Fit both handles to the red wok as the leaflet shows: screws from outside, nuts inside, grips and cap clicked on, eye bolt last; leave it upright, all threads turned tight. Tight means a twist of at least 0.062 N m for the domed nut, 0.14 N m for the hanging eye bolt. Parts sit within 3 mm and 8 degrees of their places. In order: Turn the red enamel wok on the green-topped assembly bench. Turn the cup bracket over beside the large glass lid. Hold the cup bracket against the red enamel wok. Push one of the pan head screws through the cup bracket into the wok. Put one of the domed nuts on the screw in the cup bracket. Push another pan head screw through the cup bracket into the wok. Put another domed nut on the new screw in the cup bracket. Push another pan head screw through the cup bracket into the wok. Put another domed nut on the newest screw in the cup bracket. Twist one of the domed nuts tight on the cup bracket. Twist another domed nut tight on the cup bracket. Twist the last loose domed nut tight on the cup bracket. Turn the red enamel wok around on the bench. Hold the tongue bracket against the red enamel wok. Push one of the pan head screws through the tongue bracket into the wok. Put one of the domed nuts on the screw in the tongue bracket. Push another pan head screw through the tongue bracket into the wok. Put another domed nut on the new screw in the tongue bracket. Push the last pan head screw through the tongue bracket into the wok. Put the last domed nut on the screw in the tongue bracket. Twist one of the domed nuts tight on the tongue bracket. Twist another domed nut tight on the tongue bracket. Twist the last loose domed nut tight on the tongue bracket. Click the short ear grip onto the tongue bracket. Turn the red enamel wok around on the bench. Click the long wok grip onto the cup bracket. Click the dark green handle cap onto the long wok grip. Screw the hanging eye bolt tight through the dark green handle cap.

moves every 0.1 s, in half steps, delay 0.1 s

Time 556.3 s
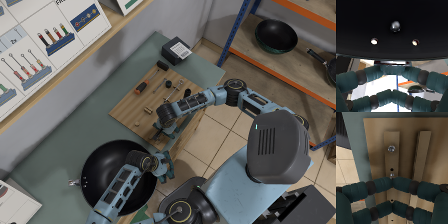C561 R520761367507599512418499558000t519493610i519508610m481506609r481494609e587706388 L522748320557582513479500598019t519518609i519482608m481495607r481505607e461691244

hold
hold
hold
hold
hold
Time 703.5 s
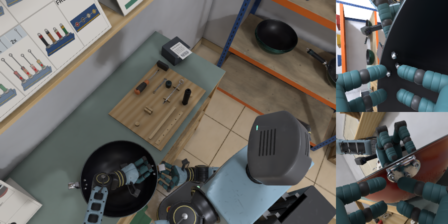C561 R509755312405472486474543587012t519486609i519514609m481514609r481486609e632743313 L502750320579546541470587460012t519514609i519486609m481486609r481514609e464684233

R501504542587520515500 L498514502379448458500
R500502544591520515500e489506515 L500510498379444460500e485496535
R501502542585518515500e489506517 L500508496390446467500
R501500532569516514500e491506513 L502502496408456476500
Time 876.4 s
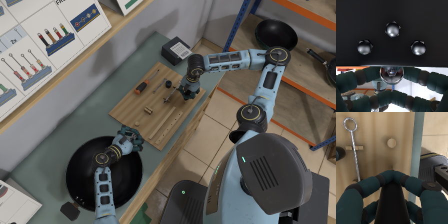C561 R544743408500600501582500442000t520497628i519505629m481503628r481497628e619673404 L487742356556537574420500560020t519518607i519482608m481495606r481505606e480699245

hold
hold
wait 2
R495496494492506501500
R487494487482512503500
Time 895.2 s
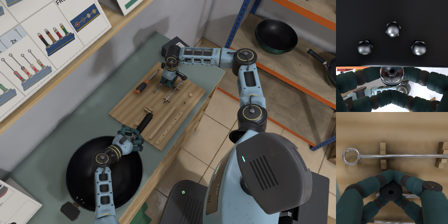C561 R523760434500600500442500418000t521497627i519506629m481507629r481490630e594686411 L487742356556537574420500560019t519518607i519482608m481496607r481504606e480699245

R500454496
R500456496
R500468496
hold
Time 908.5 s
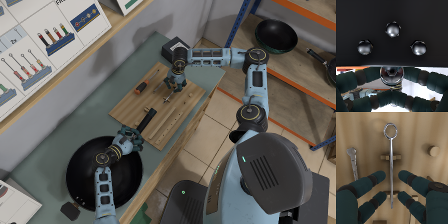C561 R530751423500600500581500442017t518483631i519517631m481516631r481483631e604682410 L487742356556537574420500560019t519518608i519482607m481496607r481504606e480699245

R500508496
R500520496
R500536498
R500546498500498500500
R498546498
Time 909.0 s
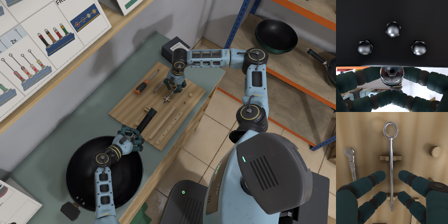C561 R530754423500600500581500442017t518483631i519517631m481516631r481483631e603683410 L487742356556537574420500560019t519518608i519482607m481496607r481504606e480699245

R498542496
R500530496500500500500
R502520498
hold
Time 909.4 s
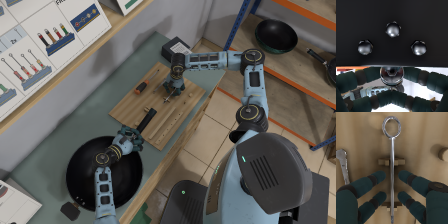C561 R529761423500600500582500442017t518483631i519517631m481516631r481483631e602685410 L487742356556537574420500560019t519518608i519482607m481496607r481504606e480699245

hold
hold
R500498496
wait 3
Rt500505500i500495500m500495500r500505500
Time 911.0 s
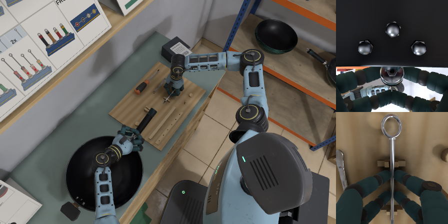C561 R529763423500600500582500442002t518491632i519510632m481510632r481491632e601685410 L487742356556537574420500560019t519518608i519482607m481496607r481504606e480699245

Rt500509496r500512494
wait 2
R500494498
R500490498
R500482496
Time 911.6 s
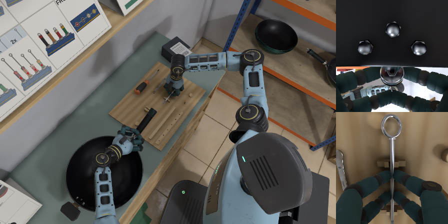C561 R529763423500600500582500442000t518492631i519509631m481508631r481492631e601685410 L487742356556537574420500560019t519518608i519482607m481496607r481504606e480699245

R502474496
R502462496
R502454498
R500454498
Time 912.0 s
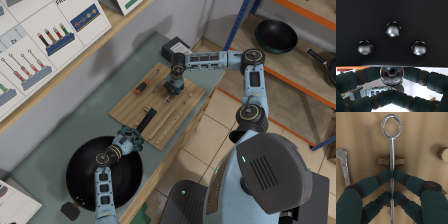C561 R529759423500600500582500442000t518492631i519509631m481508631r481492631e602684410 L487742356556537574420500560019t519518608i519482607m481496607r481504606e480699245

R500462498
R500476496
hold
hold
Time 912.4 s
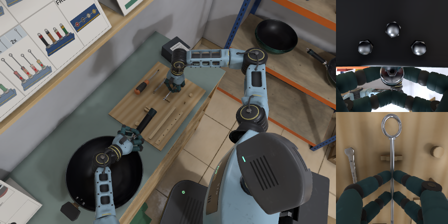C561 R529753423500600500582500442000t518492631i519509631m481508631r481492631e603683410 L487742356556537574420500560019t519518608i519482607m481496607r481504606e480699245

hold
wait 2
R499484490502500500500
R496472480506498498500
R493450467512496497500
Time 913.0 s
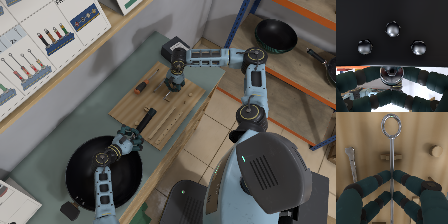C561 R529753423500600500582500442000t518492631i519509631m481508631r481492631e603683410 L487742356556537574420500560019t519518608i519482607m481496607r481504606e480699245

R490436455516496497500
R486424447520496498500
R487420443524496498500
R487418443528498500500
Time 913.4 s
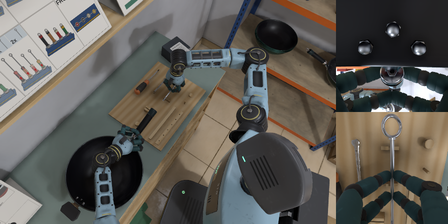C561 R528744418501600508583503444000t518492631i519509631m481508631r481492631e603682410 L487742356556537574420500560019t519518608i519482607m481496607r481504606e480699245

R487418443532498501500
R487420441534500505500
R485424443536502505500
R482440444532502507500
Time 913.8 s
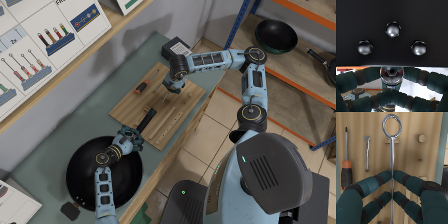C561 R526732410501598522583512446000t518492631i519509631m481508631r481492631e600682410 L487742356556537574420500560019t519518608i519482607m481496607r481504606e480699245

R480458450524502506500
R481478458514502503500
R484492471
R491500481
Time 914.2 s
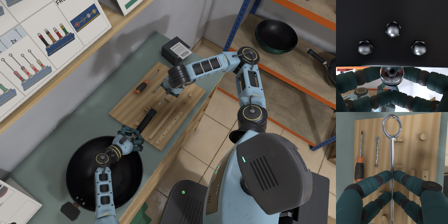C561 R522723402497592538582524448000t518492631i519509631m481508631r481492631e593684411 L487742356556537574420500560019t519518608i519482607m481496607r481504606e480699245

hold
hold
R500498496
hold
hold
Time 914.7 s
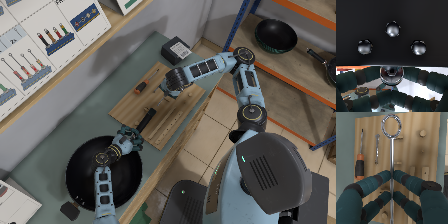C561 R521723400497592539582524448000t518492631i519509631m481508631r481492631e590685411 L487742356556537574420500560019t519518608i519482607m481496607r481504606e480699245

R498498494
R497496490
R493496485502500500500
R489496481
R489498481
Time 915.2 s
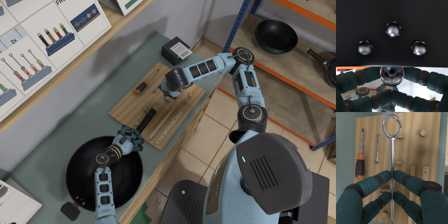C561 R520723399498592539582524448000t518492631i519509631m481508631r481492631e589685411 L487742356556537574420500560019t519518608i519482607m481496607r481504606e480699245

R489502483e482500501
R493504487
hold
R498502494
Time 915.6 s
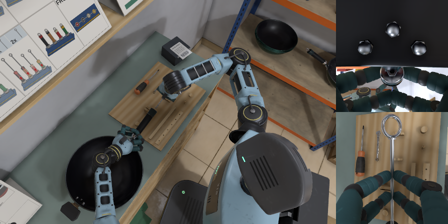C561 R519723397498592540582525448000t518492631i519509631m481508631r481492631e586685411 L487742356556537574420500560019t519518608i519482607m481496607r481504606e480699245

R498502494
R498502494
R498502494
R498502494
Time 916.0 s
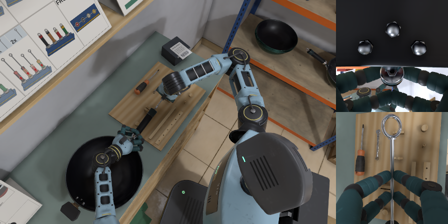C561 R518724396497592540582525448000t518492631i519509631m481508631r481492631e585686411 L487742356556537574420500560019t519518608i519482607m481496607r481504606e480699245

R498502494
R498502494
R498502496
R498502496
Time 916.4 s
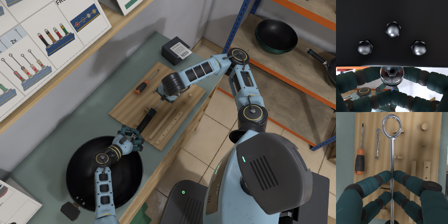C561 R518724396497592540582525448000t518492631i519509631m481508631r481492631e584686411 L487742356556537574420500560019t519518608i519482607m481496607r481504606e480699245

R498502494
R497502490
R495502486t500507497i500487493
R495500488
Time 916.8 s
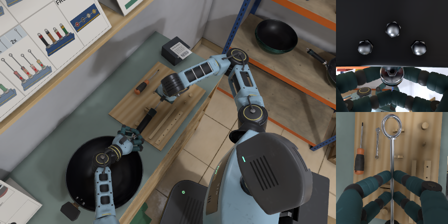C561 R517725395497592540582525448000t518492631i519509631m481508631r481492631e584686411 L487742356556537574420500560019t519518608i519482607m481496607r481504606e480699245

hold
hold
hold
R498500494
R495502490
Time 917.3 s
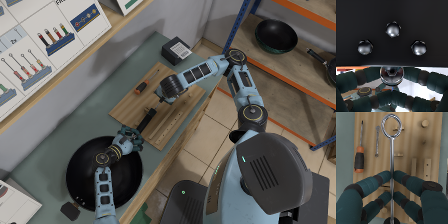C561 R516725394497592540582525448000t518492631i519508631m481508631r481492631e582687411 L487742356556537574420500560019t519518608i519482607m481496607r481504606e480699245

R489504481
R484506475
R482508472
R480508470e466504495
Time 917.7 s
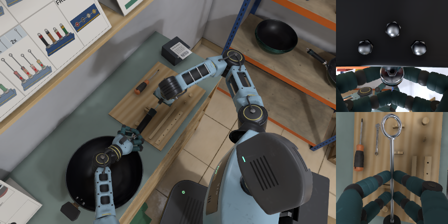C561 R515726393498592540582525448000t518492631i519508631m481508631r481492631e580688410 L487742356556537574420500560019t519518608i519482607m481496607r481504606e480699245

R480508470e466498495
R480508470e468498495
R484506475e472492496
R488506481
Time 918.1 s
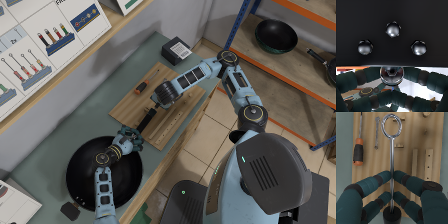C561 R512728389498592540582525448000t518492631i519508631m481508631r481492631e575688410 L487742356556537574420500560019t519518608i519482607m481496607r481504606e480699245

hold
R499500492
hold
hold
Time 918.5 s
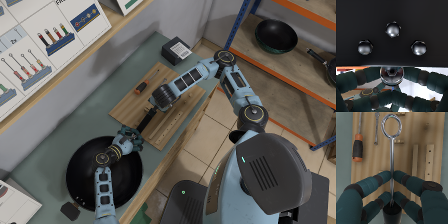C561 R510729386498592540582525448000t518492631i519508631m481508631r481492631e572687409 L487742356556537574420500560019t519518608i519482607m481496607r481504606e480699245

hold
Rt500506498i500490496m500491496r500509496
Rt500502500i500497499m500497499r500503499
Rt500499500i500501500m500501500r500499500
Rt500497500i500503500m500503500r500497500
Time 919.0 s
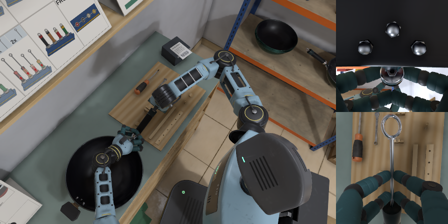C561 R510729386497592540582525448001t518492631i519509631m481509631r481492631e572687409 L487742356556537574420500560019t519518608i519482607m481496607r481504606e480699245

Rt500495500i500505500m500505500r500495500
Rt500488500i500511500m500511500r500489500
Rt500491500i500509500m500509500r500491500
Ri500506500
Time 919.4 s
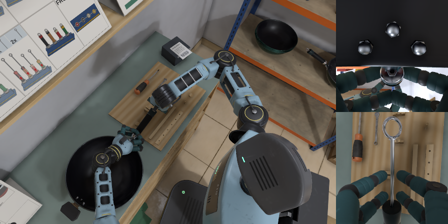C561 R510729386497592540582525448017t518483632i519516631m481516631r481484631e572687409 L487742356556537574420500560019t519518608i519482607m481496607r481504606e480699245

hold
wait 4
R500490494
R501482490e492488499
R501468484498498500500e490476499
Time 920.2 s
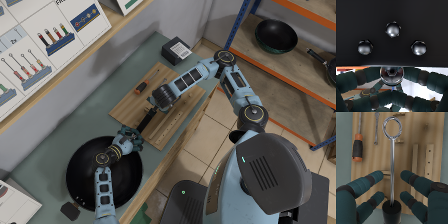C561 R510729386497592540582525448024t518480631i519520631m481520631r481480631e572687409 L487742356556537574420500560019t519518608i519482607m481496607r481504606e480699245

R503460482496496496500e490462501
R507458489487488485500e494456502
R510462499478478474500e502452502 Le500500504
R513466509467468465500e510452501
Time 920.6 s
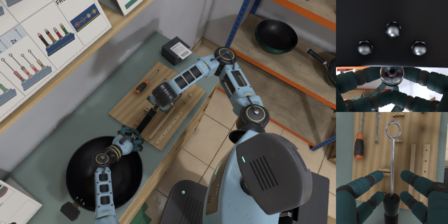C561 R510723384499593538584522450024t518480631i519520631m481520631r481480631e571682409 L487742356556537574420500560019t519518608i519482607m481496607r481504606e480699245

R515470515459462461500e510454501
R516470519453460462500e512464501
R514470519448458468500e510478501
R516468521444458473500
